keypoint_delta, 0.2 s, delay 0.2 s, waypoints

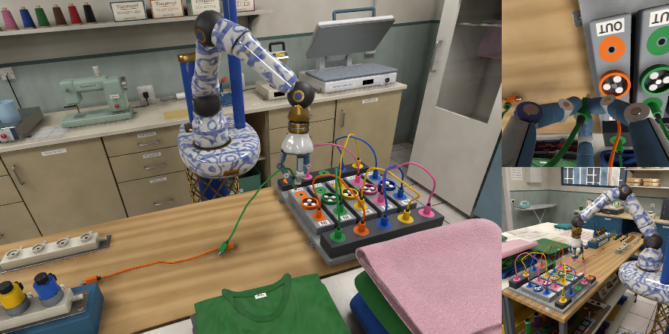R 101 475 761, -8 98 -17, 91 0 -41, 9, tips 0 -13 144, 9 5 143, -12 7 144. Base. Camera 612, -3 48 88, 100 7 0

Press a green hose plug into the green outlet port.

R566503526456489511459498497t499523485i482487486m525480478 B500500500
